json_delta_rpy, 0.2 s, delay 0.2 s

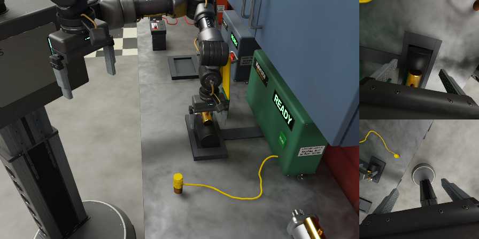R 387 14 489, 0 0 -100, 0 -100 0, 110. L 451 427 116, 3 1 -100, -70 -71 -3, 108. Camera 888 -311 854, -47 60 -65, 79 61 0

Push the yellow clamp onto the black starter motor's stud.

{"left": {"position": {"x": 2.5, "y": -44.0, "z": 6.7}, "rotation": {"roll": -1.9, "pitch": -1.1, "yaw": 0.4}, "grip": 0.82}}
